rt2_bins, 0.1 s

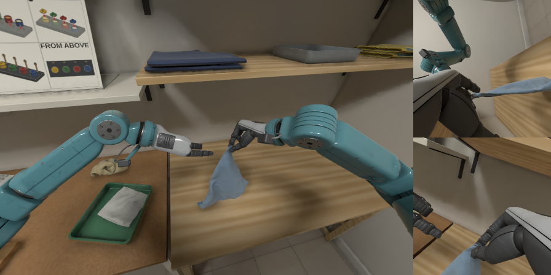R 451 -166 337, 16 42 -89, 98 2 18, 0, tips 15 40 125, 16 53 126, 6 45 63. L 469 -44 337, 54 -51 -67, 61 78 -11, 69, tips 16 10 123, 16 -106 124, 7 -42 76. Base. Head -12 38. Camera 146 -18 635, 77 -16 -62, -21 -98 0

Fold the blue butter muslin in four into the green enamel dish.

0 128 128 128 128 128 128 255 128 128 128 128 128 128 128 128 128 128 128 128 128 128 128 70 128 124 129 128 129 128 128 128 128 128 128 128 128 128
